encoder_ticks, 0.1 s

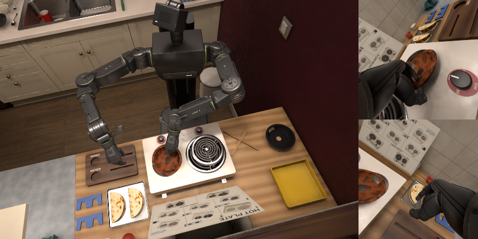R joints 100 58 -93 85 96 -63 20, 601 -288 1062, -12 19 -97, 98 20 -9, 14, tips 13 21 104, 13 58 105, 5 37 63, -8 34 56, -18 33 50. L joints 103 10 -112 97 66 -58 78, 516 -74 953, -6 3 -100, -94 34 7, 10, tips 14 -23 90, 15 -54 92, 5 -37 63, -8 -34 56, -18 -33 50. Torso joints 715. Base. Camera 968 10 2030, -50 -3 -87, 5 100 -6
3187,2706,995,3010,3137,1336,2273,14,13,21,104,13,58,105,5,37,63,-8,34,56,-18,33,50,3222,2159,774,3147,2801,1384,2940,10,14,-23,90,15,-54,92,5,-37,63,-8,-34,56,-18,-33,50,715,0,0,2048

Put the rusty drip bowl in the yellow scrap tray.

3187,2706,995,3010,3137,1336,2273,13,13,21,104,13,58,105,5,36,63,-8,34,56,-17,33,50,3222,2158,774,3147,2801,1385,2940,5,15,-26,90,16,-49,92,5,-37,63,-8,-34,56,-18,-33,50,715,0,0,2048
